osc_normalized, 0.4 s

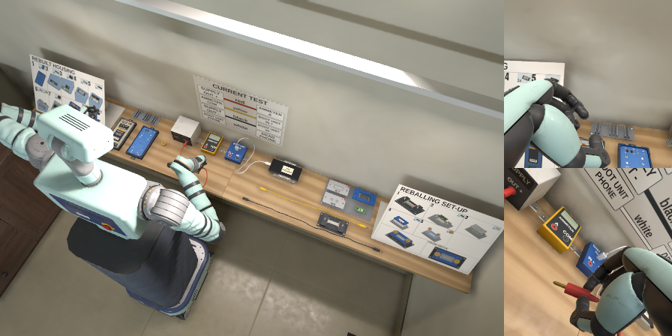R 347 -144 117, 0 -10 -99, 99 -16 2, 2, tips 14 28 91, 16 48 92, 5 38 53. L 341 324 263, 39 -57 -72, -86 -51 -6, 14, tips 14 -21 91, 14 -58 92, 5 -36 62. Base. Camera -303 -631 1592, 44 17 -88, 37 -93 1

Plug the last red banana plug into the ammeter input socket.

[0.099, 0.089, 0.060, -0.266, 0.004, 0.364, 1.00, 0.000, 0.000, 0.000, 0.000, 0.000, 0.000, 0.000, 0.000, 0.000, 0.002, 0.001, -0.001, 0.000, 0.000, 0.000, 0.66, 0.000, 0.000, 0.000, 0.000, 0.000, 0.000, 0.000, 0.000, 0.000, 0.000, 0.000, 0.000]
